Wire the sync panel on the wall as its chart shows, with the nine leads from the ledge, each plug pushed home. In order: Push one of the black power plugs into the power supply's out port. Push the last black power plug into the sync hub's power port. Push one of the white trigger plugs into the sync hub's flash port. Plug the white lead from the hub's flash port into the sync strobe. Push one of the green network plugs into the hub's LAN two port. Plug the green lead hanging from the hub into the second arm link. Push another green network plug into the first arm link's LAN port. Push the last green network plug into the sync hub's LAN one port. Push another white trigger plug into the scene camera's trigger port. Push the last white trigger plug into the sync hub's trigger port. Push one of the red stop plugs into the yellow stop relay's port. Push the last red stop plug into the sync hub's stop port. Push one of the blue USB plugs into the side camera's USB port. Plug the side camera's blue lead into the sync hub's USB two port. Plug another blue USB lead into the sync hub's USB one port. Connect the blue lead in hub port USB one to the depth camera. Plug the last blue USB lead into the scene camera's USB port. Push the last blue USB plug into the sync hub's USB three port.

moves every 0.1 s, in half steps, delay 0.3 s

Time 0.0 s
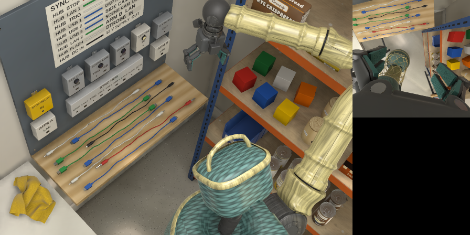C555 R557795514501600500595499532112e668737467

hold
R498496499
R500486500e500486500
R500472500e500470500
R498458499e500460500
R499450497e499456497
R498450499e499456497
R498456499e500458500
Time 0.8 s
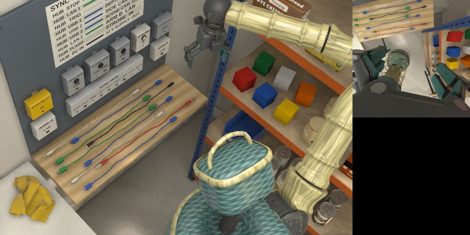C555 R557791514500600500595499532112e668734467

R500458500e500458500
R500458500e500458500
R498458499e500458500
R499460497e500458500
R498458499e500458500
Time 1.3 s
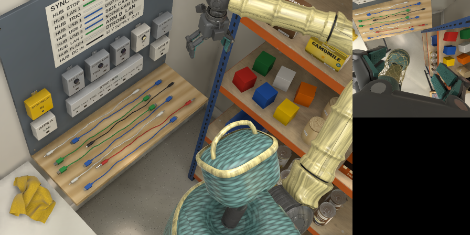C555 R557778514500600500595499532112e668722467

R500458500e500460500
R500460500e500460500
R498460499e500460500
R498466499e501462503
R499478497e502468505
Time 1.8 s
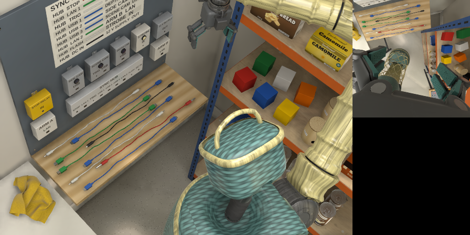C555 R557767514500600500595499532112e668711467

hold
R500498500
hold
hold
hold
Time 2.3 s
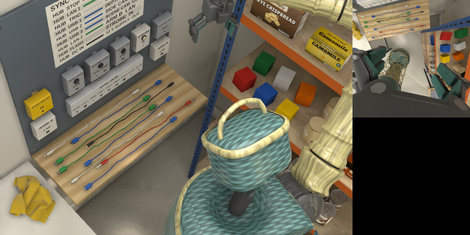C555 R557761514501600500595499532112e668702467

B500500501
B497500508
B493500522
R496498499 B489500536
B485499549
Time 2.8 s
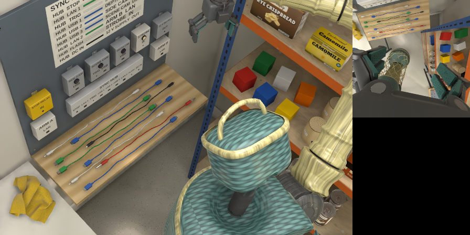C555 R557760514500600500595499532112e668702467

R493498495 B481499560
R495500496 B478499567
B477499571
B476498575
B476498573
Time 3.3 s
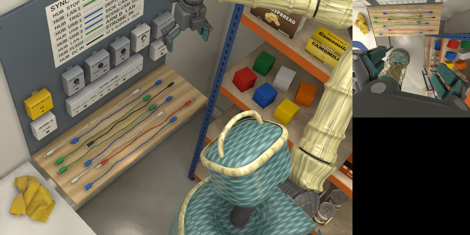C555 R533760502500600500588499548112e653702474

B478499567
B480499561
B483499552
B487499540
B492500526
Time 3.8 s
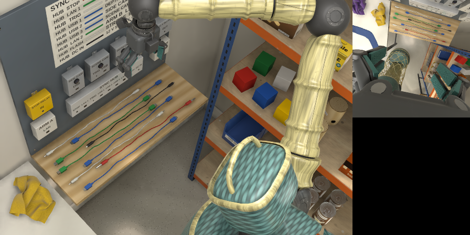C555 R504761478501600501574499568112e624702480

R501500503 B496500511
R505500504
hold
hold
hold
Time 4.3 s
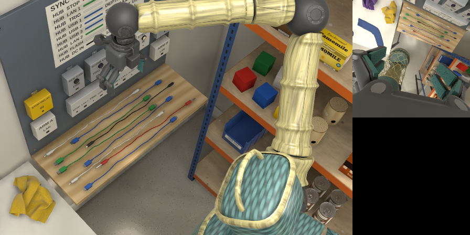C555 R491761463500600501564499577112e610702480

hold
R498502499
R498506499
R494514500497498501500
R488524498495498502500e496502500
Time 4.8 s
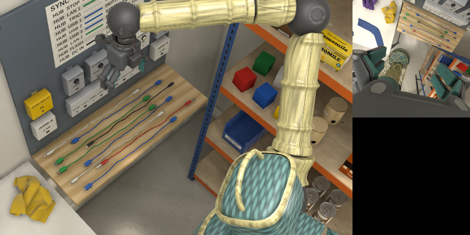C555 R491761463500600501564499577112e611702480

R484532498494498504500e494498500
R480538496493498506500e491500501
R477546498493498506500e488504504
R475556497491498507500e486506503
R473564498490498509500e485504505
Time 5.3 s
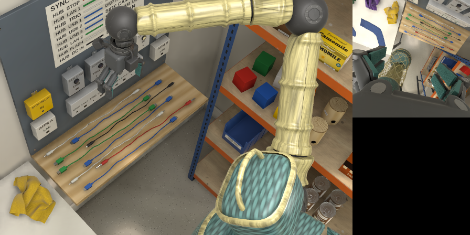C555 R489767463498600497563504577112e609702481

R473570498490498509500e483506506
R472574500489498511500e483506506
R472580500489498513500e481508505
R473586502490500513500e480508507
R475590503490502515500e477510508
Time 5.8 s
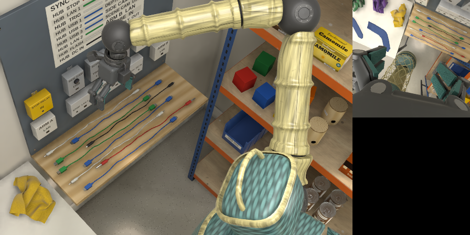C555 R483781462493599489561513578112e605704482

R476592506490502515500e477510508
R479596509491504518500e476510508
R484598513493506519500e476510506
R490600515495508517500e474512505
R494600521497510518500e474512507
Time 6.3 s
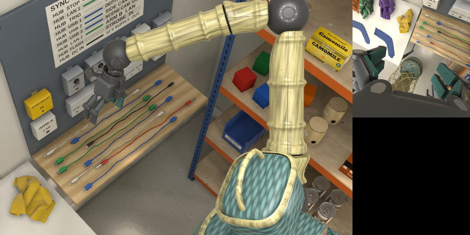C555 R475808463480595478558530576112e598706484

R499600525499510519500e474512507
R505598530501512520500e472512506
R514598536505514519500e470512505
R517588539508516518500e469510503
R517580539511516517500
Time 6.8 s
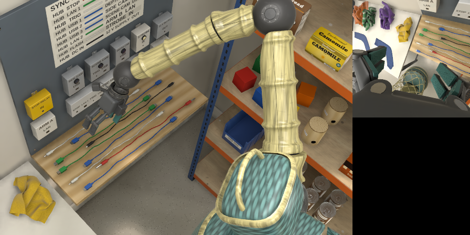C555 R472832468465590476558541570112e591709486

R518574541515516517500
R524566544517518517500
R531560548519518516500e462506494
R538554551523518513500e464508494
R543548555523518511500e462508494
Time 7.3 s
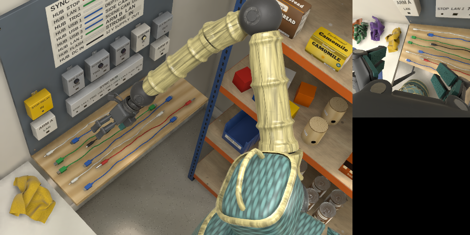C555 R477857480446584490560546565112e582714488

R549544556526518510500e462508494
R553534557527516508500
R558528555528516506500
R561522554530516505500
R561516552531516503500
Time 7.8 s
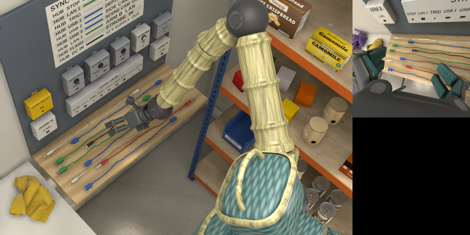C555 R486870493437577513564542564112e574717487

R560508549529514503500
R562504546530512501500
R561500543530512501500
R556496539528512500500
R555492534527510498500
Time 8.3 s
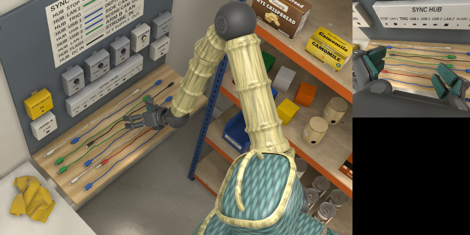C555 R504875509437566542572527564112e567719487

R551490529525508497500
R546488524522508498500
R541488522520508499500
R534488518518506498500
R529488513514504497500
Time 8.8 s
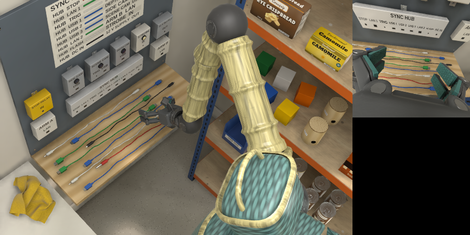C555 R518874518442555560576512563112e561722486

R523490511511504498500
R516492508509504499500e484506496
R511496504507502498500e484504496
hold
hold
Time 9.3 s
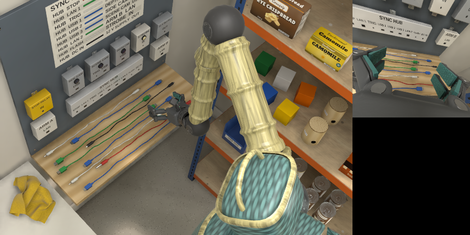C555 R527871523446546570580502560112e559724486

hold
R500498500
hold
R499498497
R499498497
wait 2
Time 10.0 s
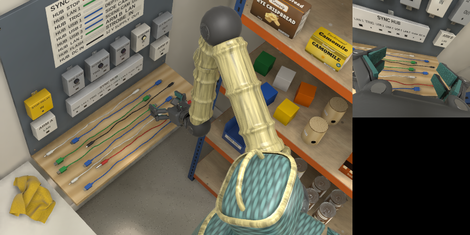C555 R528870523446545572580500560112e557724486

R502504511500504500460
R506512528498510499460
R509526553496518499460
R515538572496524499460
R517548584497530497460
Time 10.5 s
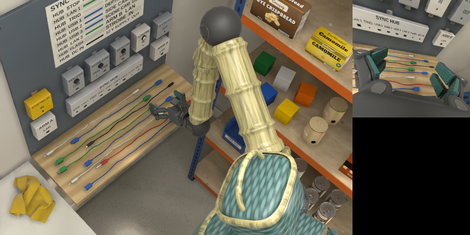C555 R528871525448545573581500558098e557724486

R519550589497532497466
R519552589496532499500
R518552586496532499500
R518554586496534499500
R516554586496534499500
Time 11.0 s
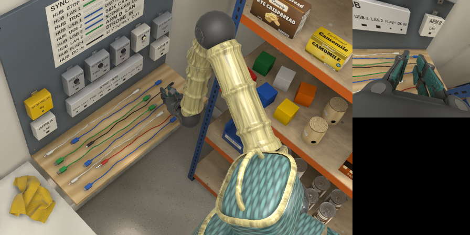C555 R532882546467548581593500537021e555733491

R516554586496534499500
R517554584494534498500
R513552576494530500500
R509546564496526500500
R507532543497518501500
